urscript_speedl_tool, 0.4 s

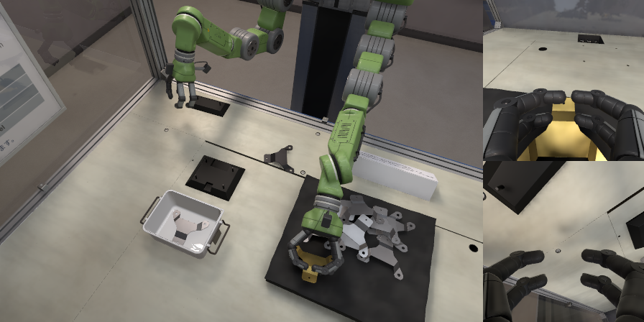R -229 730 796, -25 93 -28, 47 -14 -87, 46, tips 18 -31 130, 18 30 130, -18 30 130, -18 -30 130. L 134 756 246, -29 44 -85, -95 0 32, 5, tips 18 16 126, 18 -5 125, -18 -22 130, -18 22 130. Camera 824, -3 80 61, 100 3 0

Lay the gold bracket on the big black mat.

speedl(in_tool([0.000, 0.000, 0.000, 0.00, 0.00, 0.00]), a=5) # right
rq_move(162) # right
set_thumb([0.000, 0.000, 0.000]) # right
set_index([0.000, 0.000, 0.000]) # right
set_middle([0.000, 0.000, 0.000]) # right
set_ring([0.000, 0.000, 0.000]) # right
speedl(in_tool([-0.033, -0.002, 0.022, 0.00, 0.00, 0.00]), a=5) # left
rq_move(243) # left
set_thumb([0.000, 0.000, 0.000]) # left
set_index([0.000, 0.000, 0.000]) # left
set_middle([0.000, -0.002, 0.000]) # left
set_ring([0.000, 0.000, 0.000]) # left
